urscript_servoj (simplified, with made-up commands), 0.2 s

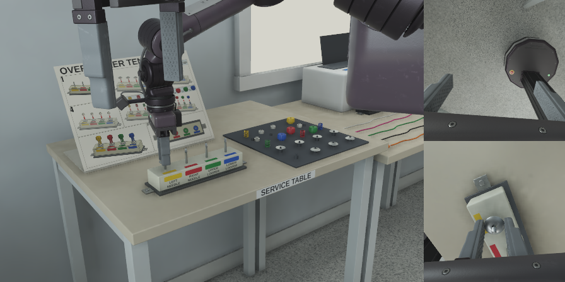R joints 93 8 -117 65 -67 13 107, 559 -52 925, 0 0 -100, 68 -74 0, 26. L joints 28 138 -11 131 -77 47 120, 286 394 1220, 0 0 -100, 0 -100 0, 110. Torso joints 809. Base. Camera 37 742 1308, 42 -84 -34, -90 -43 -3
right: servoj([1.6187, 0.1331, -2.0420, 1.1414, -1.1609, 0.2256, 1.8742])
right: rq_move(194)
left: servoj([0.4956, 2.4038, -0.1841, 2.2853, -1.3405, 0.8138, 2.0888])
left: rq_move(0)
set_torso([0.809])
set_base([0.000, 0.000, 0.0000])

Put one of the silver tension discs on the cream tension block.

right: servoj([1.6076, 0.1320, -2.0449, 1.1367, -1.1528, 0.2185, 1.8728])
right: rq_move(254)
set_base([0.000, 0.000, -0.0003])
